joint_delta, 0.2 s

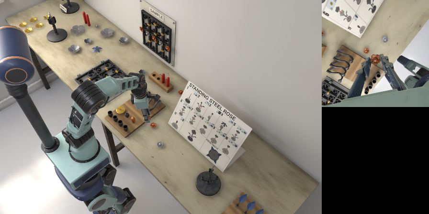R joints 85 22 89 132 -38 48 70, 378 -61 184, 10 -9 -99, -66 -75 0, 34. Torso joints 399. Base. Camera -186 -785 1468, 41 45 -80, 73 -68 0

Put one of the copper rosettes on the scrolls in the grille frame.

R499501498499500500500490 B492522500
